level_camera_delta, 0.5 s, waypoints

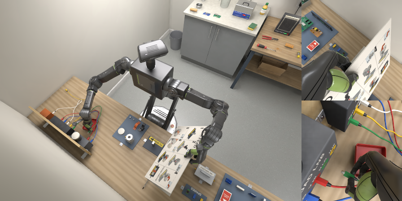R -573 1303 524, 29 83 -48, -71 52 48, 0, tips 18 36 106, 18 57 108, 6 44 65, -10 42 58, -21 41 53. L 148 961 229, -67 72 19, -31 -50 81, 0, tips 22 -46 121, 23 -59 124, 6 -52 122, -10 -43 56, -22 -42 51. Base. Camera 1364, -5 85 53, 100 5 0

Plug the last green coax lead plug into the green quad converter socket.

R478497467501496499500t502516491i504484489m500500498r499501499l500501499 L500500500500500501500t497459467i496526486m498518488r500499500l501501501 B500500500
